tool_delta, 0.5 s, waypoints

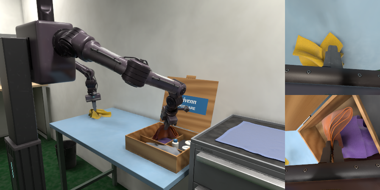R 129 423 1093, -15 87 48, 26 50 -83, 4. L -375 441 1529, 8 99 7, -93 10 -35, 0. Base. Camera 523, 0 21 98, 100 0 0

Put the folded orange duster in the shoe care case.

R485538516506500500496 L500500500 B500500500
